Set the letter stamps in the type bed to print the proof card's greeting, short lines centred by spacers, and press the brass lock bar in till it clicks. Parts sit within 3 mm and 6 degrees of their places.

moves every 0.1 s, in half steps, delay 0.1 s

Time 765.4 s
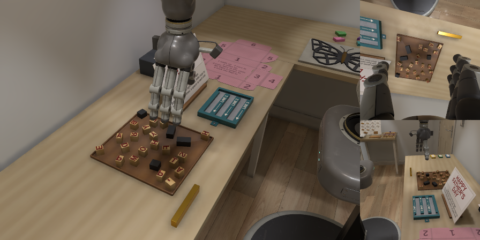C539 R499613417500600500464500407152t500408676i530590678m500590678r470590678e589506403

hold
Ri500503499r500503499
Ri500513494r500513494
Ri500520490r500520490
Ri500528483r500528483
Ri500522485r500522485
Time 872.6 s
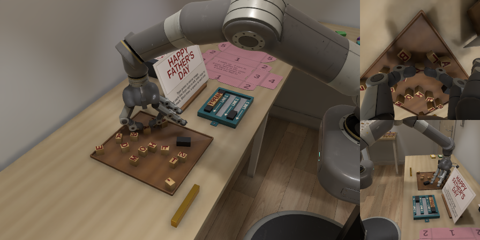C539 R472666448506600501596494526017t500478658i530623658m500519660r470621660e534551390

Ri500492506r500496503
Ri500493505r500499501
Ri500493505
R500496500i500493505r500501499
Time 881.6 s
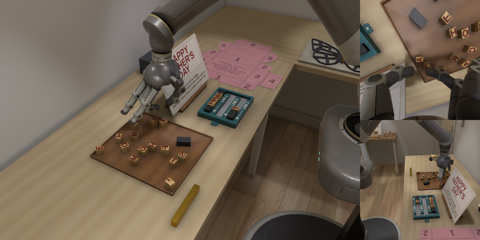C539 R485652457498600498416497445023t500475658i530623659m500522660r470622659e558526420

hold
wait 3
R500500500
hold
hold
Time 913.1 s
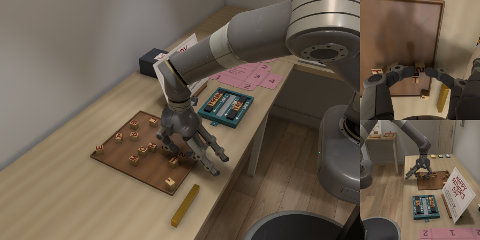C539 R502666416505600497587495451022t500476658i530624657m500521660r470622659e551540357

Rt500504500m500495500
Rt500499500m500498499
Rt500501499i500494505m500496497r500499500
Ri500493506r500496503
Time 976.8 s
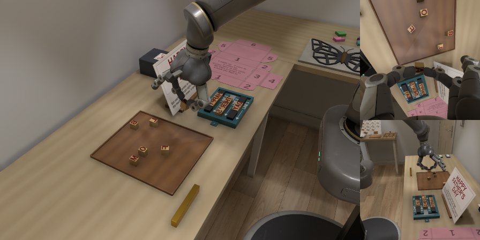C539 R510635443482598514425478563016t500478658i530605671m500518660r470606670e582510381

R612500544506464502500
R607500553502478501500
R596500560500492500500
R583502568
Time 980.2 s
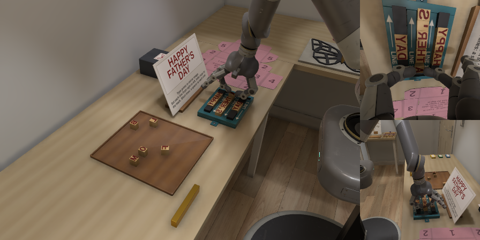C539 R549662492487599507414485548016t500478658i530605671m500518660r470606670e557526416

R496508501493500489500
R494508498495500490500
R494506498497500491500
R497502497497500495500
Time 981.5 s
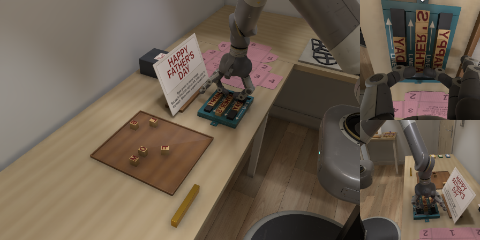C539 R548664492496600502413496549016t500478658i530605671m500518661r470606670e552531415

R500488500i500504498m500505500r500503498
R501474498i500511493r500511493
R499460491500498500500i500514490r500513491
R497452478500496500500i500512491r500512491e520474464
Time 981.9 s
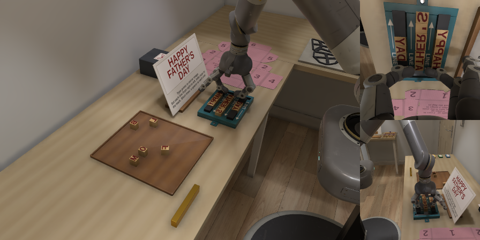C539 R548661492496600502413496549023t500476658i530610669m500522661r470610668e553529414

R487456450500492500500i500509492r500509493e526468445
R475468419500486500500i500506495r500506495e534464433
R463482400500482500500e534468427
R451494390500480500500t500501500i500502498e529476427
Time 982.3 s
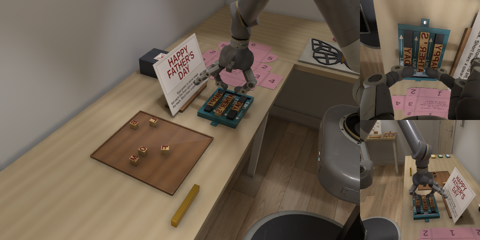C539 R545652481496600502410495543024t500475658i530622659m500522661r470623658e560522403

R440500391500480500500r500501499e524486432
R430502396498480499500
R421500404498480499500
R411500409500480500500
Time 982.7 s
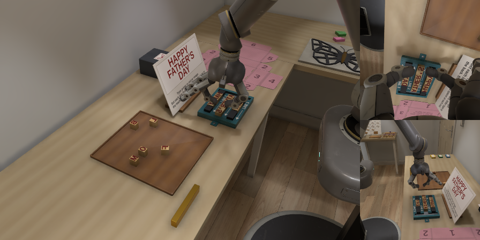C539 R532651457495600502404495528023t500476658i530624657m500522661r470624657e565518387

R403500417499480502500e485518453
R393502422497478501500e473526458
R386504430497480501500e466534468
R387504441499482502500e462536475
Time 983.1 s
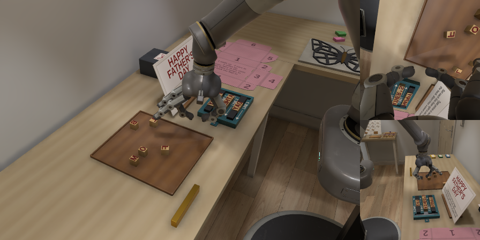C539 R508651436495600501401495511023t500476658i530624657m500522661r470624657e560524375

R405504455499484502500e465532485
R433504472499490502500e475524494
R466504489e487514500
R488502498499498504500e495504503
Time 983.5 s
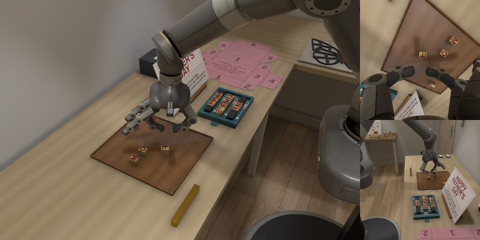C539 R490652427495600501400495502023t500476658i530624657m500522661r470624657e555529372

Re499498502
hold
R500500500500500500500
hold
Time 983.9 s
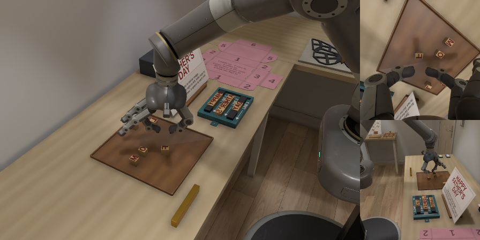C539 R488652427494600500400494501023t500476658i530624657m500522661r470624657e554529372

hold
hold
R501508496
R501522490
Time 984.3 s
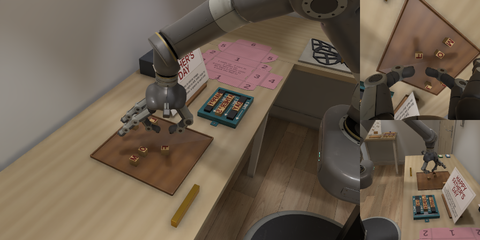C539 R489653427494600500400494501023t500476658i530624657m500522661r470624657e554530372

R500536485
R499544485
R500546487
R501540492
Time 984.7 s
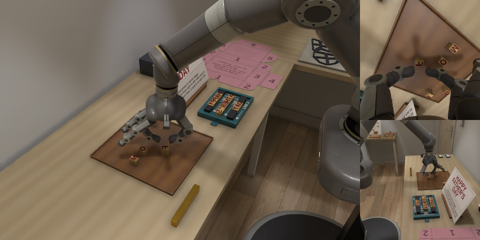C539 R488662423494600500400494501023t500476658i530624657m500522661r470624657e551533371

R501524496
R501512498t500504500m500495500
Rt500505500m500494500
hold
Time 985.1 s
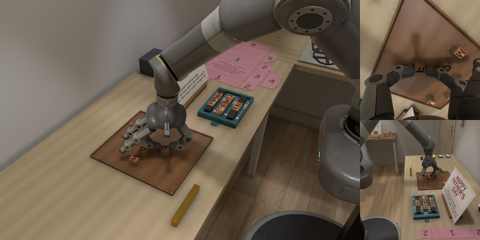C539 R489666423494600500400494501020t500478658i530624657m500520661r470624657e549535371

R499500502t500499500m500499499
Rt500500499i500498502m500496498r500498502
Rt500501498i500495505m500496497r500494505
R500500500i500493506m500496498r500493506
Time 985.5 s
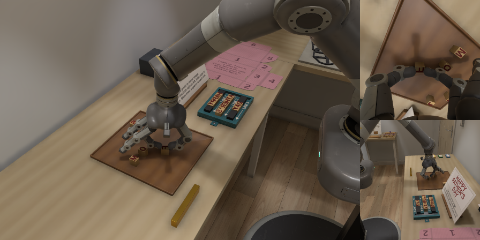C539 R488666423494600500400494501017t500478658i530623658m500518660r470623659e549535371

Rt500502499i500492506r500492506
Ri500493505r500492506
R500496500i500492506r500492506
R500484500i500492505r500493505
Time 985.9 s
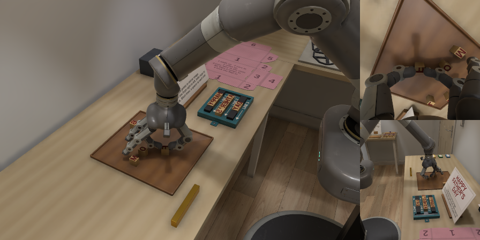C539 R488666423494600500400494501017t500478658i530615665m500518660r470614665e549535371

R500468500i500493505r500493505
R502450501e525478495
R505438504e531474495
R522444517499504502500e533468502
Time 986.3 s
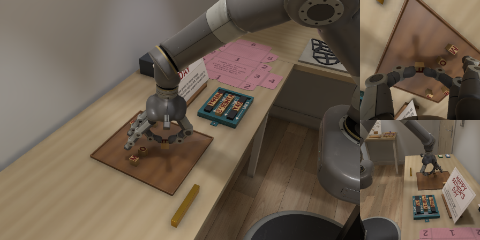C539 R489656423494600500400494501017t500478658i530607670m500518660r470606671e555530370

R542460532499508502500
R569480553499512504500
R590494573500516506500
R599500584500520506500
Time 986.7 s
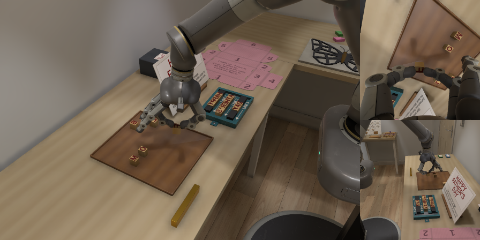C539 R500650432491600500401491508017t500478658i530607671m500518660r470606671e560524373

R597502590503520505500e527474546
R592502592503520505500e521480547
R590500594502520507500e517482552
R587500597502518507500e513486557
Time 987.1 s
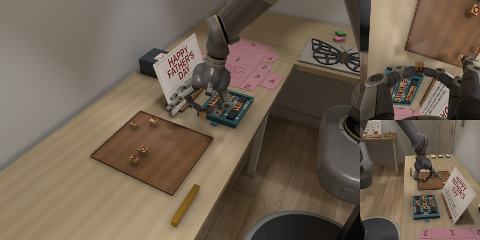C539 R524650455485599503404484525017t500478658i530607671m500518660r470606671e568516388

R582502599503518505500e508494561
R577506602503520505500e499502563
R574508605503520505500e491508567
R567514605505520506500e485514573
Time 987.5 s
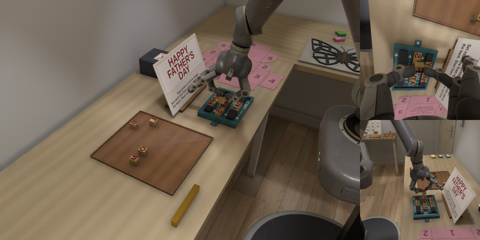C539 R539651475481598506409480536017t500478658i530607671m500518660r470606671e569515399

R558520600505518506500e483520574
R544522579503514503500e484522562
R531522554503510503500e488520544
R514516528
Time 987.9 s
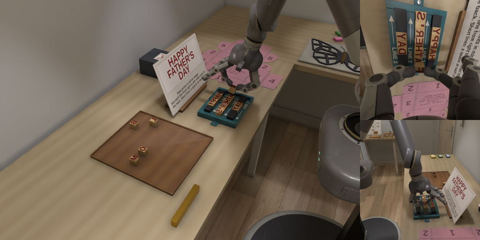C539 R551656496478597511415476547017t500478658i530607671m500518660r470606671e565520417

R503510509
hold
hold
R500500500
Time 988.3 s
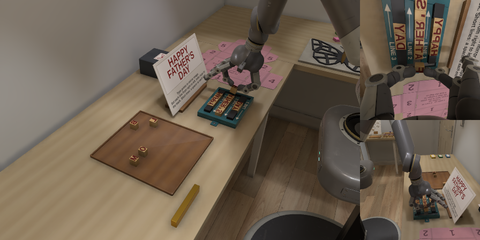C539 R552658497478597512416475547017t500478658i530607671m500518660r470606671e564521418

hold
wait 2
R499506497
R499514496
R501518498
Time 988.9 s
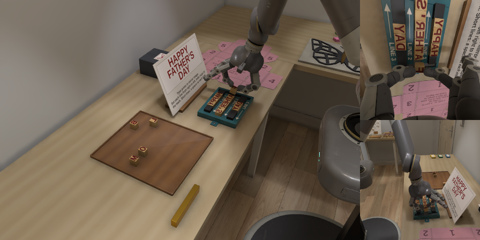C539 R552659496478597512416475547017t500478658i530607671m500518660r470606671e564521419

R501516498
R501512498
R500508500
R502504501501500498500
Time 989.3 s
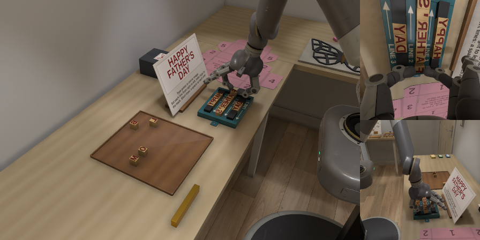C539 R552662496478597512416475547017t500478658i530607671m500518660r470606671e563523421

R503502499
R499500497497500495500
R497502501493500489500
R495504503492500487500
